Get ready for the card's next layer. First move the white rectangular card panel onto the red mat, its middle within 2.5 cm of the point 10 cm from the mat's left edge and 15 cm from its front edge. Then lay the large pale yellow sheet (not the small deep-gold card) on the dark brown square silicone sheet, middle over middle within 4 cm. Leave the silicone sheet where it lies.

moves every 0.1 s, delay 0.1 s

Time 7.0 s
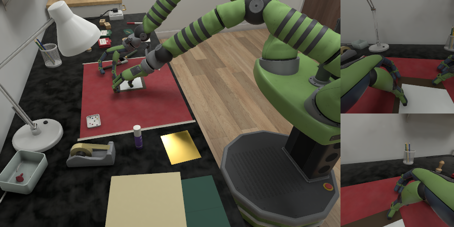C540 R425660515472585456407487535057t516505646i523576644m506576644e536554542 L448659485461586532579513560056t516495646i523424644m506424644e573568467

Rt496501500 L509502488
L513502482t496502499
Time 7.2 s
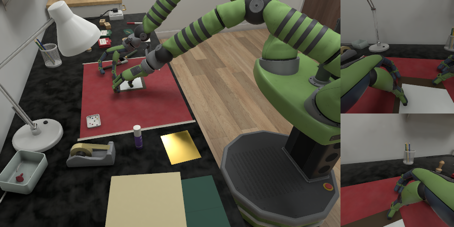C540 R425660515472585456407487535057t516504646i523576644m506576644e536554542 L449659485461586533579513560055t517494646i523424644m506424644e574568468

L516502474t495502499
Rt496501500 L520501468t495502499
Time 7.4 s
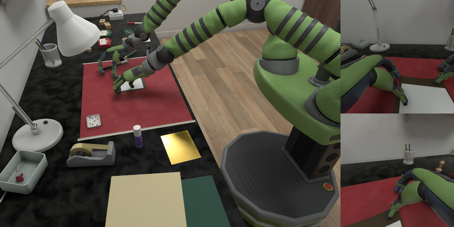C540 R425659515472585456407487535057t516505646i523576644m506576644e536554542 L450659482461586533579513560056t517494646i523424644m506424644e575566469

Rt496501500 L523501461t494502499
L525501455
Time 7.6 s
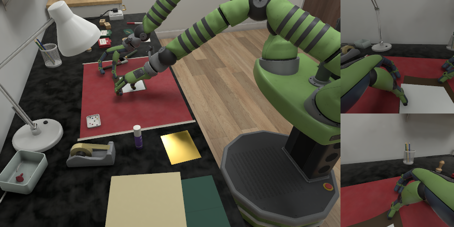C540 R425659515472585456407487535057t516505646i523576644m506576644e536554542 L453659478461586533579513560056t517495646i523424644m506424644e578565471

Rt496501500 L526501450t494502499
L526501448e513500514
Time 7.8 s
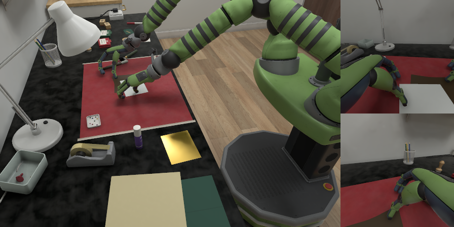C540 R425659515472585456407487535056t515505646i523576644m506576644e536554541 L457659471461586533579513560056t515495646i523424644m506424644e580564474

Rt496501500 L527501446e511501512
L527502445e507503509
